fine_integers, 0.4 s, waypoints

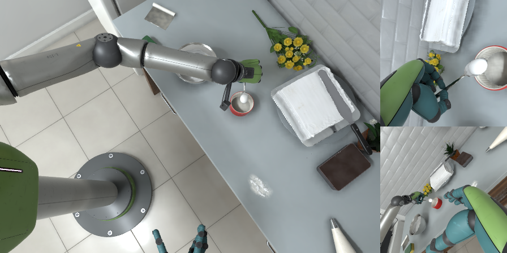R 502 -122 281, 0 99 -15, 97 -3 -23, 96, tips 15 -12 123, 21 106 124, 4 106 125, -13 107 122, -28 104 102. L 769 357 116, 4 46 -89, -99 14 3, 0, tips 18 -38 107, 19 -55 107, 7 -44 67, -11 -41 106, -21 -41 54. Camera 549 -17 969, 1 23 -97, 100 -9 -2
50208,-12208,28088,-14290,-11342,-9730,9600,1492,-1201,12307,2112,10563,12425,394,10632,12533,-1256,10666,12163,-2815,10435,10224,76927,35699,11593,-17995,20911,4774,0,1765,-3768,10650,1884,-5462,10713,657,-4421,6702,-1052,-4093,10628,-2111,-4075,5360

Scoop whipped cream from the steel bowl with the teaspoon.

50211,-12221,28078,-14295,-11346,-9729,9600,1492,-1200,12307,2112,10562,12425,393,10631,12533,-1256,10666,12164,-2815,10434,10224,76818,34439,12695,-16313,18982,7166,0,1723,-4082,10481,1988,-5041,10498,654,-4423,6715,-1058,-4254,10776,-2100,-4084,5314
